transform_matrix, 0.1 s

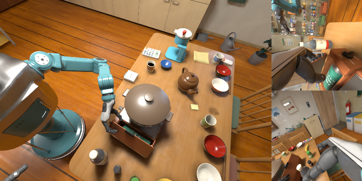R 517 -145 318, 39 79 -47, 84 -51 -18, 96, tips 15 -12 123, 21 106 124, 4 106 125. L 613 162 145, 66 -7 -75, 4 100 -6, 48, tips 15 -15 124, 21 -79 126, 4 -79 126. Camera 751 18 780, -19 50 -85, 91 42 5
right matrix: 0.385 0.839 0.386 0.517 0.323 -0.514 0.794 -0.145 0.865 -0.181 -0.469 0.318; gripper: 0.096; thumb: 0.015 -0.012 0.123; index: 0.021 0.106 0.124; middle: 0.004 0.106 0.125
left matrix: -0.749 0.039 0.662 0.613 -0.009 0.998 -0.069 0.162 -0.663 -0.057 -0.747 0.145; gripper: 0.048; thumb: 0.015 -0.015 0.124; index: 0.021 -0.079 0.126; middle: 0.004 -0.079 0.126

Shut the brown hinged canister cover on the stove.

right matrix: 0.384 0.838 0.386 0.517 0.324 -0.514 0.794 -0.145 0.865 -0.180 -0.469 0.318
left matrix: -0.725 0.007 0.688 0.615 -0.080 0.992 -0.095 0.170 -0.684 -0.123 -0.719 0.134; gripper: 0.051; thumb: 0.016 -0.014 0.124; index: 0.021 -0.080 0.126; middle: 0.004 -0.080 0.126
